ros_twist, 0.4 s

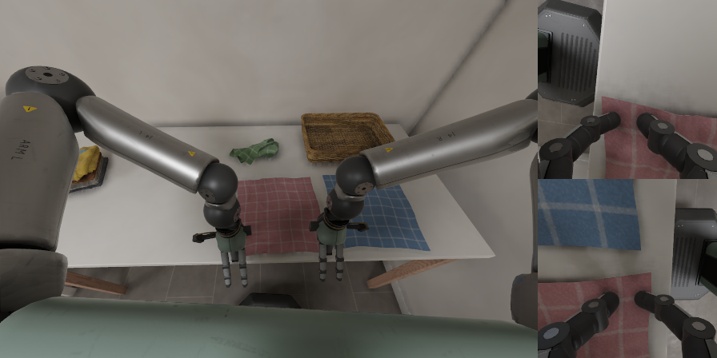R 342 -154 23, -3 0 -100, -100 -8 3, 13, tips 0 -17 146, 23 103 129, 0 14 147, -23 103 129. L 314 111 22, -3 0 -100, 99 16 -3, 14, tips 0 18 146, 23 -98 134, 0 -14 146, -23 -103 129. Base. Camera 130 3 614, 61 3 -79, 4 -100 0

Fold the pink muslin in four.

right_twist: {linear: {x: 0.004, y: 0.002, z: 0.003}, angular: {x: 0.00, y: -0.02, z: 0.00}}
right_gripper: {position: 0.038}
right_thumb: {thumb_x: 0.000, thumb_y: -0.025, thumb_z: -0.004}
right_index: {index_x: 0.000, index_y: 0.000, index_z: 0.000}
right_middle: {middle_x: 0.000, middle_y: 0.031, middle_z: 0.000}
right_ring: {ring_x: 0.000, ring_y: 0.000, ring_z: 0.000}
left_twist: {linear: {x: 0.002, y: -0.001, z: 0.003}, angular: {x: 0.00, y: -0.03, z: -0.03}}
left_gripper: {position: 0.039}
left_thumb: {thumb_x: 0.000, thumb_y: 0.020, thumb_z: -0.003}
left_index: {index_x: 0.000, index_y: -0.004, index_z: -0.002}
left_middle: {middle_x: 0.000, middle_y: -0.032, middle_z: 0.000}
left_ring: {ring_x: 0.000, ring_y: 0.000, ring_z: 0.000}
cmd_vel: {linear: {x: 0.000, y: 0.000}, angular: {z: 0.000}}
